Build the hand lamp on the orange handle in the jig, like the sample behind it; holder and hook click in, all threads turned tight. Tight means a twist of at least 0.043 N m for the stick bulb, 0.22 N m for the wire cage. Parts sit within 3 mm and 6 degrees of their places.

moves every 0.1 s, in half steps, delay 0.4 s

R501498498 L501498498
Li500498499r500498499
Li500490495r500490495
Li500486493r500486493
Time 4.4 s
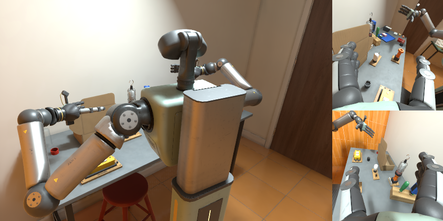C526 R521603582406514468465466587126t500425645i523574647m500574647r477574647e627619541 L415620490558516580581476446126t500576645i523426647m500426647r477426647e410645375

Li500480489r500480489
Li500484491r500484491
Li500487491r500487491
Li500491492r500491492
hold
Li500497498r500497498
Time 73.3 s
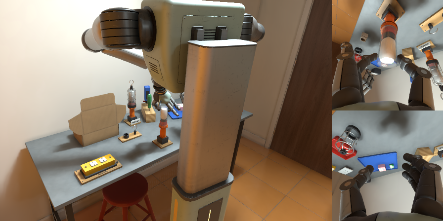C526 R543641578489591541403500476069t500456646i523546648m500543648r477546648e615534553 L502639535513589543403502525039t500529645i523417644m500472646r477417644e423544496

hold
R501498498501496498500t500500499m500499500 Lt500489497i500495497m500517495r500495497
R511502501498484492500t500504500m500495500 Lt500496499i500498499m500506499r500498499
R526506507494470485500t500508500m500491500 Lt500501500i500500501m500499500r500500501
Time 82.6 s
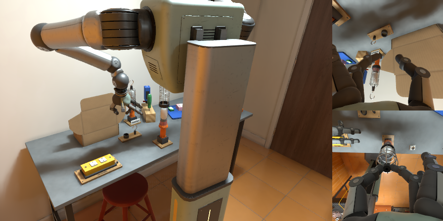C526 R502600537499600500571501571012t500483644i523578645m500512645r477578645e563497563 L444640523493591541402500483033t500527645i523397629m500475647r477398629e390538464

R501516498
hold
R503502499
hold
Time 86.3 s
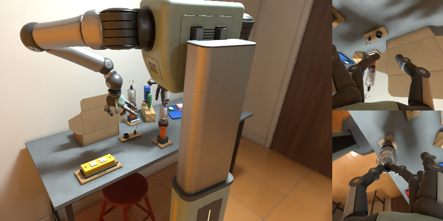C526 R502630537500600498473501596011t500483644i523577646m500512645r477577645e553512565 L439641520493591542402500483033t500527645i523397629m500475647r477398629e386537456

R506502497500620500500m500474486
R505502496500618500500e510524503
R503502495500618500500
R502502497500618500500
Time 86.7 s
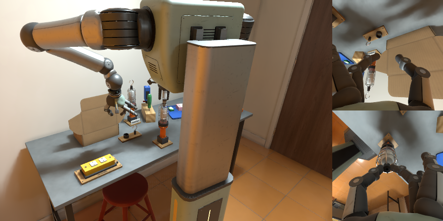C526 R502630537499600499507501600011t500483644i523578645m500512645r477577646e554514566 L438641520493591542402500483033t500527645i523397629m500475647r477398629e386537456

R503502495500618500500
R503502495500620500500e502520501 Le502502501
R503502495500618500500 Le503498504
R502502497500620500500
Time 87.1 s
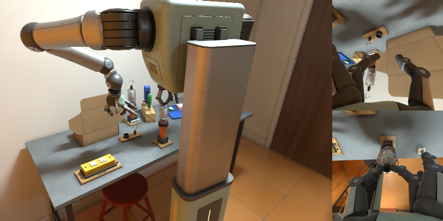C526 R502630536499600500582501557011t500483644i523578645m500512645r477578645e557519566 L439641520493591542402500482033t500527645i523397629m500475647r477398629e386537456

R502502497500620500500
R502502497500620500500
R502502497500618500500e498518499
R500502496500620500500
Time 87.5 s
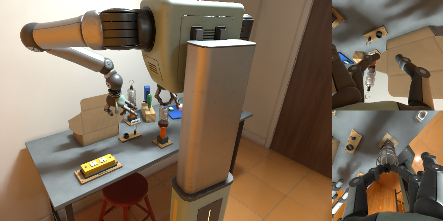C526 R502630536499600501597502475011t500483644i523578645m500512645r477578645e559523567 L439641520493591541402500482033t500527645i523397629m500475647r477398629e386537456

R500502496500618500500e489500499
R501502498500618500500e491494500
R501502498500620500500
R501502498498620499500e504516500
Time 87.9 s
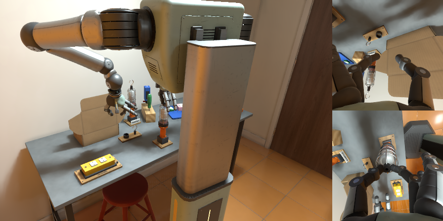C526 R502630536499600502541502409011t500483644i523578646m500512645r477578645e560527567 L439641520493591541402500483033t500527645i523397629m500475647r477398629e386537456

R503502499498616499500t500514494m500480490e494496499
R503502499500620500500t500505498m500493497e496494500
R501502498500620500500t500499500m500500501
R501502498499618502500m500501500e507514499 L501498498
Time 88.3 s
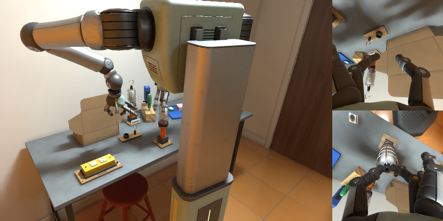C526 R502630535501600502455502411011t500483644i523578646m500512645r477578645e558528567 L438641520493591541402500482033t500527645i523397629m500475647r477398629e386537456

R504502500500610500500t500499500e500494500
R504502500500568500500t500499500m500501500
R503500499500526500500t500497500m500502500
R502486497
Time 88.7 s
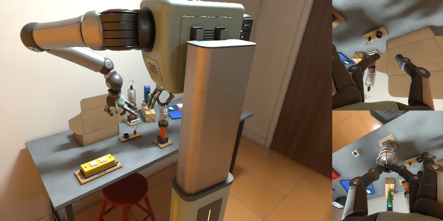C526 R501630536501600500403501477013t500483644i523578646m500513645r477578645e559529567 L439641520493591542402500483033t500527645i523397629m500475647r477398629e386537456

R502474497t500497500m500502500
R503480499t500499500i500503498m500502500r500503499
R503492499i500514492m500503501r500512494
Rt500500501i500519489m500504501r500514492
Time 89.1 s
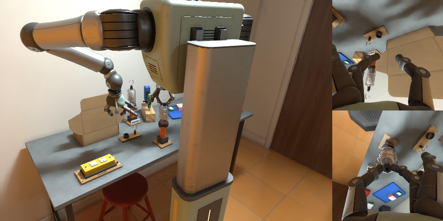C526 R502630536501600499405501530016t500481644i523578646m500514645r477578645e559528567 L439641520493591541402500483033t500527645i523397629m500475647r477398629e386537456

Rt500499501i500519488r500514492
Ri500512491r500513491
Ri500507494r500510492
R501498498500474500500r500508494e493490501
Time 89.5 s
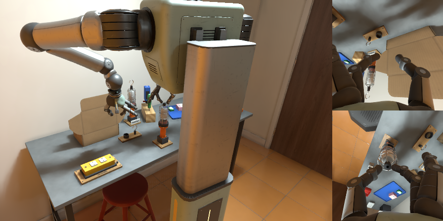C526 R502627536501600499405501530020t500479644i523581644m500517645r477581644e560526567 L439641520493591541402500483033t500527645i523397629m500475647r477398629e386537456

R501498498500430500500i500503498
R503498499500398500500i500504496
R504500497500388500500r500501499e489480499
R504500497500388500500
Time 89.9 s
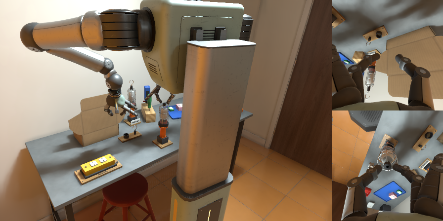C526 R502627536501600499405501530024t500478645i523598633m500520646r477597634e560526567 L438641520493591541402500483033t500527645i523397629m500475647r477398629e386537456

R504498497500388500500
R503498499500386500500
R503498499500388500500e492480498
R503500499500388500500
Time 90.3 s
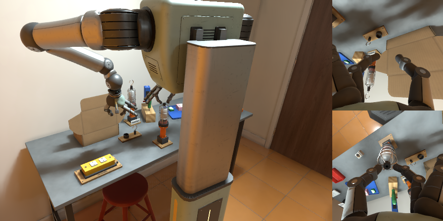C526 R502627536502600500407502465024t500478645i523601631m500520646r477602630e558522567 L438641520493591541402500482033t500527645i523397629m500475647r477398629e386537456

R503498499500390500500
R504498500500388500500e495478497
R503498502500386500500
R503500499500386500500
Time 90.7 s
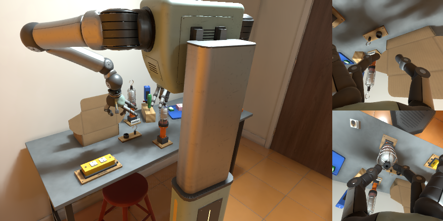C526 R502627536501600501466502406024t500478645i523602629m500520646r477603629e556518566 L439641520493591541402500483033t500527645i523397629m500475647r477398629e386537456

R503500499500386500500e495482497
R503498499500386500500
R503498499500388500500e504496500
R503498499500388500500
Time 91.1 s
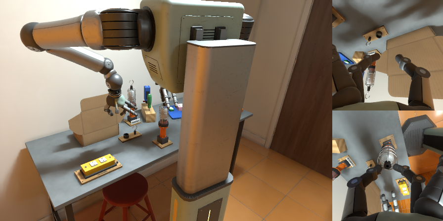C526 R502627536500600502548502412024t500478645i523602629m500520646r477603629e555514566 L438641520493591541402500482033t500527645i523397629m500475647r477398629e386537456

R503498499500388500500
R500498500500388500500e510508503
R500500500500388500500
R503500499500388500500
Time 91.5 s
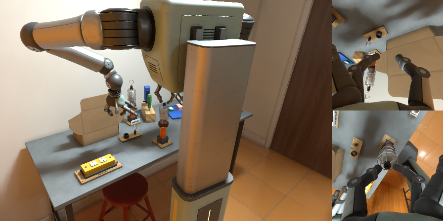C526 R502627537499600501598501479024t500478645i523602629m500520646r477603629e554511565 L438641520493591541402500482033t500527645i523397629m500475647r477398629e386537456

R501498498500386500500e502502501
R501498498500386500500
R501498498500388500500
R501498498500406500500
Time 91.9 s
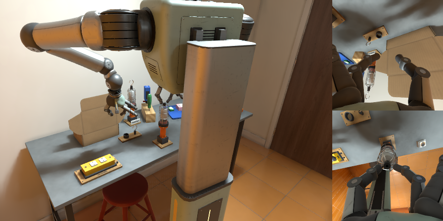C526 R502627537499600500580501560024t500478645i523602629m500520646r477603629e555511565 L439641520493591541402500483033t500527645i523397629m500475647r477398629e386537456

R501500498500438500500
R501506498500464500500
R503518499
R503522499t500503500m500498501
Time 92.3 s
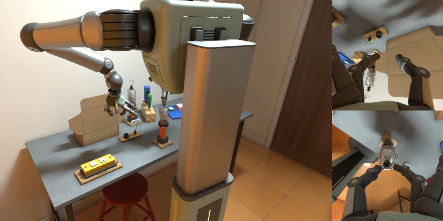C526 R502627537499600499506501600024t500478645i523602629m500520646r477603629e554510565 L439641520493591541402500483033t500527645i523397629m500475647r477398629e386537456

R503514499t500505500m500494501
hold
R502500497t500499500m500494500
Rt500507497i500498502m500489495r500498502
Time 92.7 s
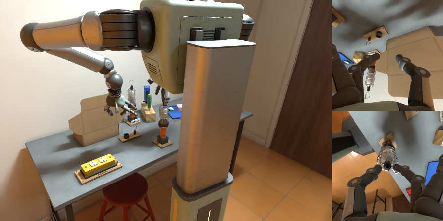C526 R502629537500600499475501597024t500478645i523602629m500520646r477603629e553510565 L438641520493591542402500483033t500527645i523397629m500475647r477398629e386537456

Rt500515494i500496504m500478489r500494505
Rt500523490i500494505m500471483
Rt500516494i500494505m500481491r500494505
R503500499t500508497i500494505m500490496r500494505
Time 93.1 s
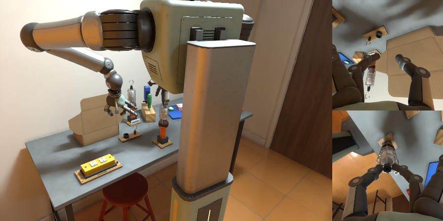C526 R502630537500600499475501597019t500480645i523602629m500517648r477603629e552511565 L438641520493591541402500483033t500527645i523397629m500475647r477398629e386537456

Ri500494505r500494505
Rt500509497i500493505m500488495r500493505
Rt500511496i500493505m500484493r500494504
Rt500513495i500496502m500481492r500497502
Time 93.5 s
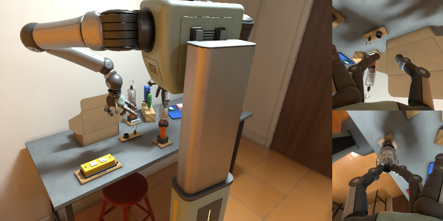C526 R502631537500600499475501597013t500483644i523597634m500513645r477597634e552511565 L438641520493591541402500483033t500527645i523397629m500475647r477398629e386537456

Rt500515494i500496502m500478490r500496502
R502500501500508500500t500518492m500474487r500496502
R503500499500548500500t500519491i500495503m500473486
R503500499500592500500i500494503r500496502
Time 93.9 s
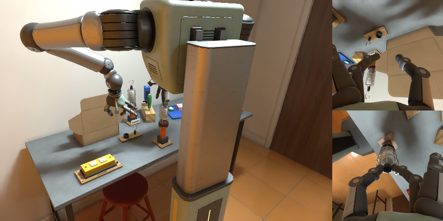C526 R502631537500600499475501597014t500482644i523590639m500514646r477590639e552511565 L438641520493591541402500483033t500527645i523397629m500475647r477398629e386537456

R503500499502612501500t500513495m500481492r500495502
R501500498502616501500t500514494m500479490r500495502
R502500497500614500500t500516493i500497501m500476488r500496502
R502502497500616500500t500518492i500497501m500473486r500497502e511524504
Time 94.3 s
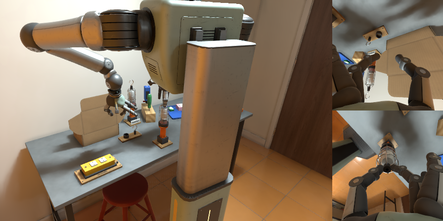C526 R502631537500600499500501600012t500483644i523585642m500513645r477585642e553512565 L438641520493591542402500483033t500527645i523397629m500475647r477398629e386537456

R501502498500616500500i500497501
R501500498500616500500r500498501
R503500499500618500500r500499500e506520501
R501502498500616500500
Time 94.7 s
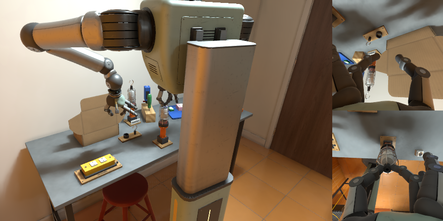C526 R502631537499600500577501564012t500483644i523580644m500513645r477580644e557518566 L439641520493591541402500483033t500527645i523397629m500475647r477398629e386537456

R501502498500616500500
R501500498500616500500e498516499
R501500498502616501500
R501500498500616500500
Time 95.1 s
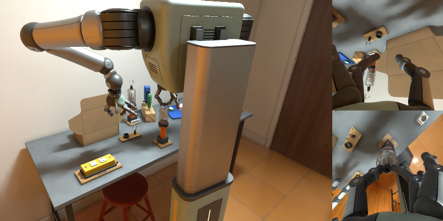C526 R502631537499600501598501481012t500483644i523578645m500513645r477578645e559523567 L438641520493591541402500482033t500527645i523397629m500475647r477398629e386537456

R500502500500616500500
R502502501500616500500e498510499
R503500499500618500500e489488499
R501502498500618500500
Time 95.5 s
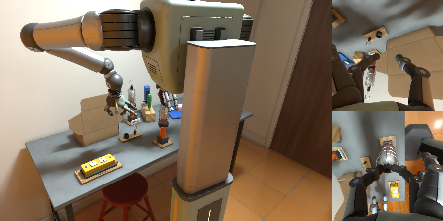C526 R502631536500600502548502412012t500483644i523578645m500513645r477578645e560527567 L439641520493591542402500483033t500527645i523397629m500475647r477398629e386537456

R500502500500616500500
R503500499500614500500t500514494m500480491e496494500
R503502499500618500500t500505498m500493497
R503502499500618500500t500499500m500500501e504508500
